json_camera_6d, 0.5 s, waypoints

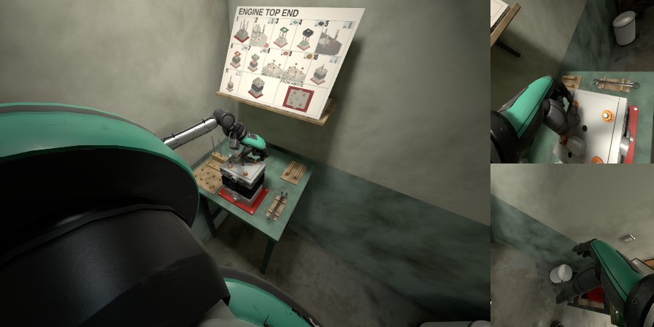R 577 177 26, 1 70 71, 68 -52 51, 96, tips 15 -12 123, 21 106 124, 4 106 125, -13 107 122, -28 104 102. L 39 -6 645, 0 70 72, -98 13 -13, 1, tips 19 -35 106, 18 -58 109, 7 -44 64, -10 -41 57, -22 -41 52. Base. Head 43 45. Camera 640, -1 -70 -71
{"right": {"position": [0.577, 0.177, 0.026], "rotation": [-0.731, -0.482, 0.483, 0.682, -0.523, 0.511], "gripper": 0.096, "thumb": [0.015, -0.012, 0.123], "index": [0.021, 0.106, 0.124], "middle": [0.004, 0.106, 0.125], "ring": [-0.013, 0.107, 0.122], "little": [-0.028, 0.104, 0.102]}, "left": {"position": [0.039, -0.006, 0.645], "rotation": [0.184, 0.704, -0.686, -0.983, 0.134, -0.127], "gripper": 0.001, "thumb": [0.019, -0.035, 0.106], "index": [0.018, -0.058, 0.109], "middle": [0.007, -0.044, 0.064], "ring": [-0.010, -0.041, 0.057], "little": [-0.022, -0.041, 0.052]}, "base": [0.000, 0.000, 0.000], "head": [0.751, 0.784]}

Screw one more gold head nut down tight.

{"right": {"position": [0.579, 0.178, 0.027], "rotation": [-0.731, -0.484, 0.481, 0.682, -0.522, 0.512], "gripper": 0.096, "thumb": [0.015, -0.012, 0.123], "index": [0.021, 0.106, 0.124], "middle": [0.004, 0.106, 0.125], "ring": [-0.013, 0.107, 0.122], "little": [-0.028, 0.104, 0.102]}, "left": {"position": [0.044, -0.003, 0.646], "rotation": [-0.106, 0.709, -0.697, -0.994, -0.074, 0.076], "gripper": 0.000, "thumb": [0.021, -0.060, 0.089], "index": [0.024, -0.033, 0.088], "middle": [0.007, -0.046, 0.063], "ring": [-0.011, -0.044, 0.055], "little": [-0.021, -0.041, 0.052]}, "base": [0.000, 0.000, 0.000], "head": [0.753, 0.780]}
